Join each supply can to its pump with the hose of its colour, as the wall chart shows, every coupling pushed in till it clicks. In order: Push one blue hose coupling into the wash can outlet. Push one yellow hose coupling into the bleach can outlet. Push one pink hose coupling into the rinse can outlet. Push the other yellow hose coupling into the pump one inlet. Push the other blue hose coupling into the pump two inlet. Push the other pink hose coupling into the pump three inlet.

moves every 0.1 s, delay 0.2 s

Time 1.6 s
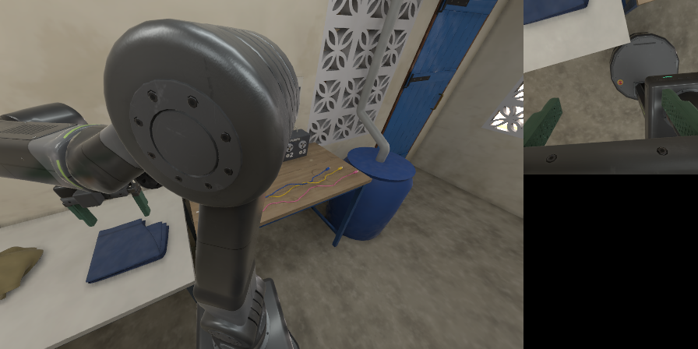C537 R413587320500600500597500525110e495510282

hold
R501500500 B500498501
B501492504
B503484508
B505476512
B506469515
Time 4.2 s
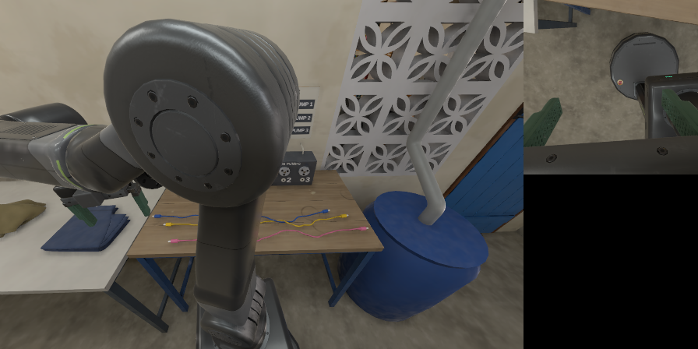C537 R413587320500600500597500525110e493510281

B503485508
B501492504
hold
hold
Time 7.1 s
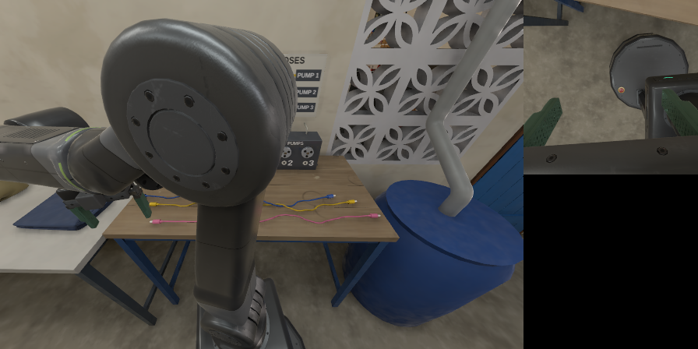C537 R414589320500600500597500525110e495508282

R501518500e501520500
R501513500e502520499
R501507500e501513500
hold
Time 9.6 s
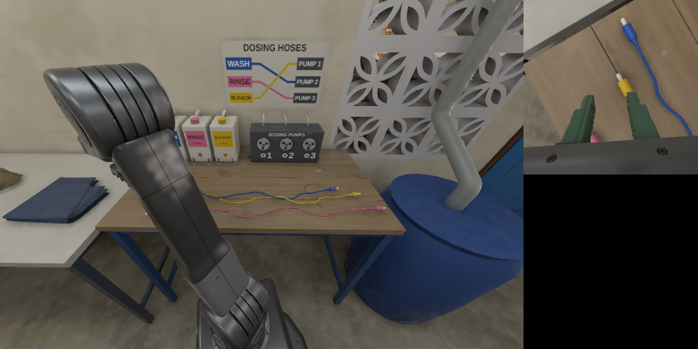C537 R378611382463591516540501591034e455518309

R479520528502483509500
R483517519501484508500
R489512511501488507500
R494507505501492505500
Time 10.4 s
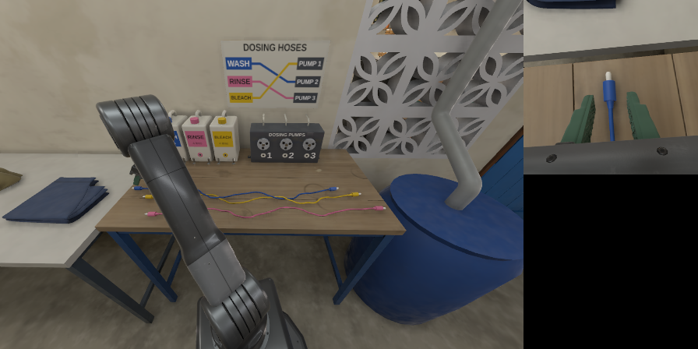C537 R363625401443582501502500600034e443532331

hold
hold
R502499499
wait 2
R501499499
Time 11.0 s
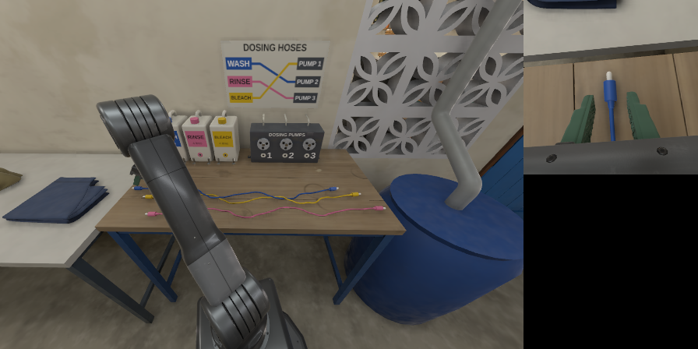C537 R363625401442582501502500600034e443532331

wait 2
R497505499
R492513498
R489519498
R490520499
R493517499
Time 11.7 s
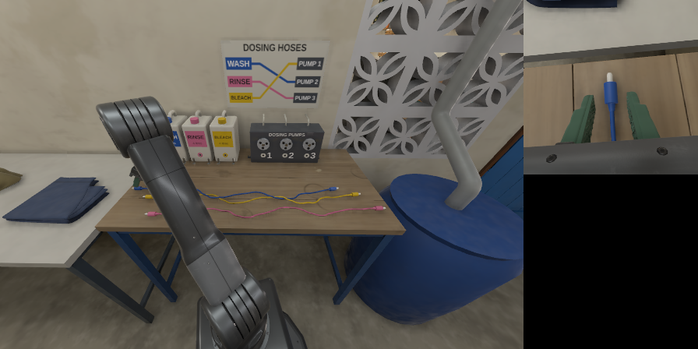C537 R361628400443582501502500600034e441533332

R497510500
R500504500
R501500499
hold
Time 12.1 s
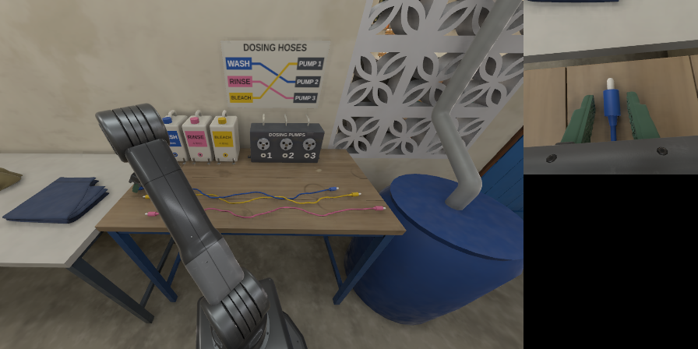C537 R358635400443582501502500600034e437537334

R501499499500500500466
hold
hold
hold
hold
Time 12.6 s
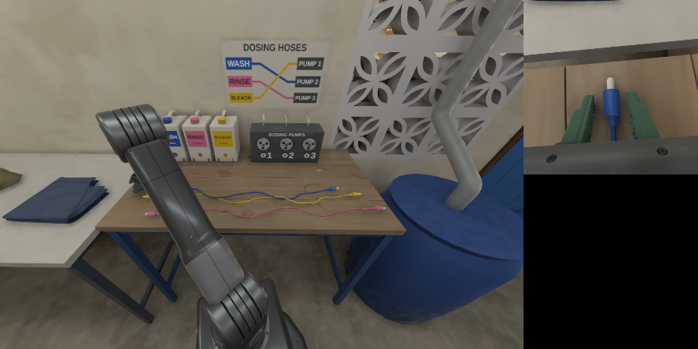C537 R358636400443582501502500600034e437537335

hold
hold
hold
R501495500500501500500
R501490500500503500500
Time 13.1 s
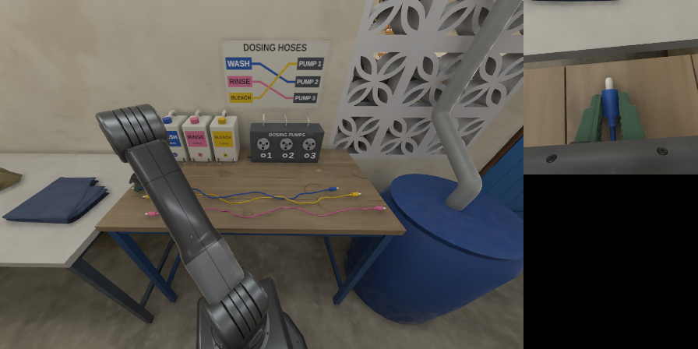C537 R358636400443582501502500600017e437537335

R502484500501508500500
R504479502501513500500
R506475504500516500500
R508475507500518500500
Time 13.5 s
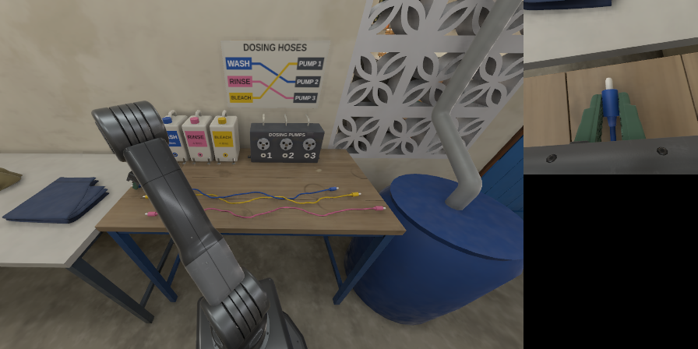C537 R358631401443582506511500599017e438535332

R511477510500518500500
R514480512500518500500
R517484515500518500500
R518487516500518500500
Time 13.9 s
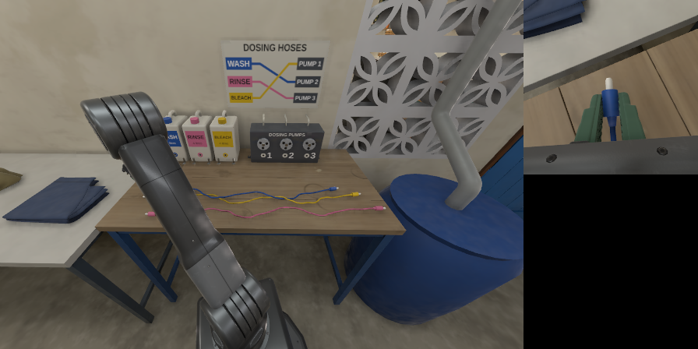C537 R362621405447582521537500593017e442529326

R518492517501518500500
R519495518501518499500
R518498520500518500500
R518501520500518500500
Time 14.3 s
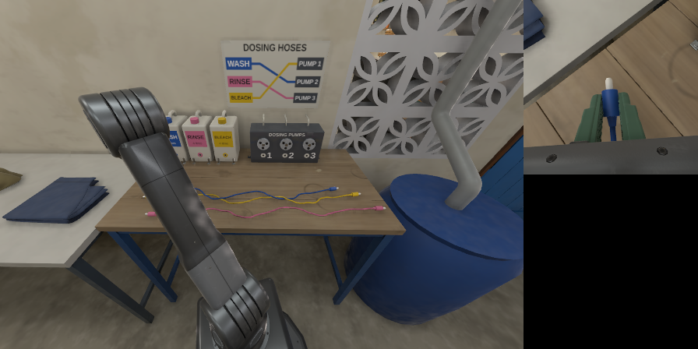C537 R369617412455582535561500579017e445527324

R516505521500518500500
R514507521500518500500
R513508522500518500500
R511508522501518500500
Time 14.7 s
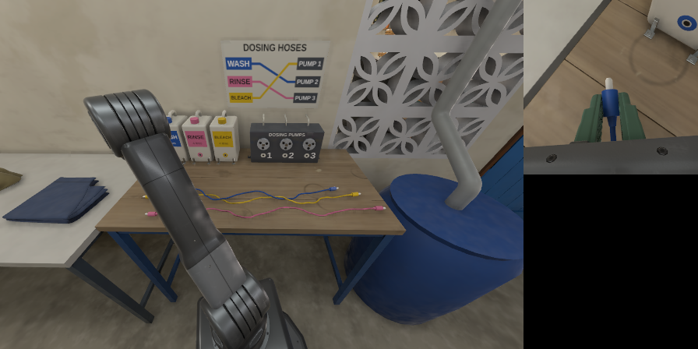C537 R376618422466582545580500560017e444528326

R509509523501518500500
R507508524500518500500
R506508524500518500500
R504507523500518500500
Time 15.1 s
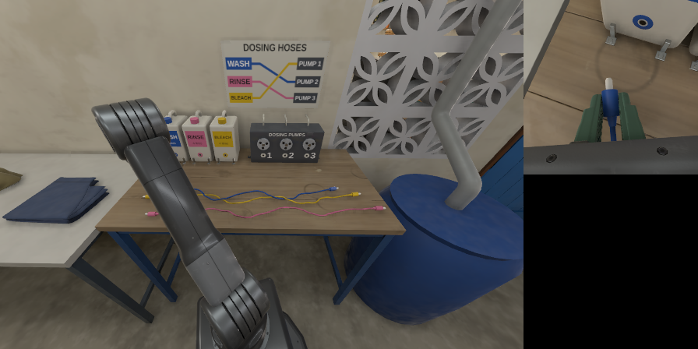C537 R380622432480582553593500536017e440533331

R502504519500518500500
R502502515501517500500
R502500510501512500500
R501499506500508500500
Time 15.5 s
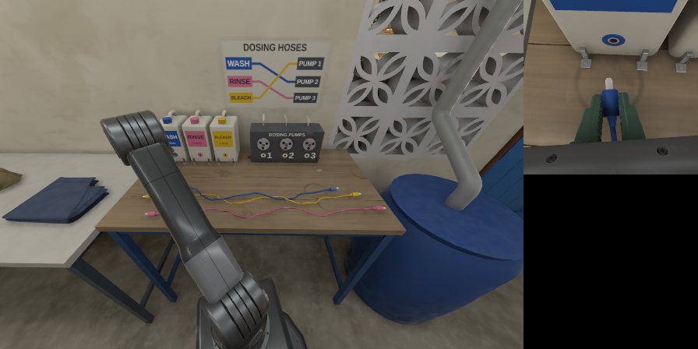C537 R382625441495583556600500509017e434541338

hold
R501499500
hold
hold
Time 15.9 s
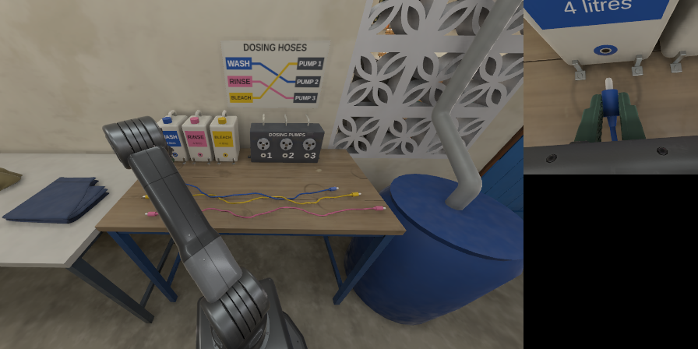C537 R382625444501583556600500499017e431545340

R500500505500501501500
R500500511
R500500515
R501498516
R501499514
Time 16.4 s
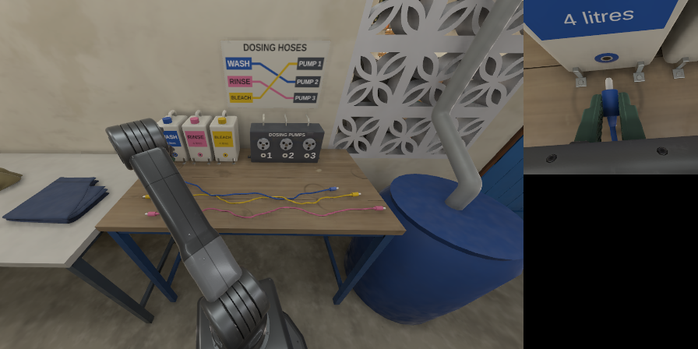C537 R381626447501583556600500498017e431547342

R501499511
R501498510
R502498510
R501499513
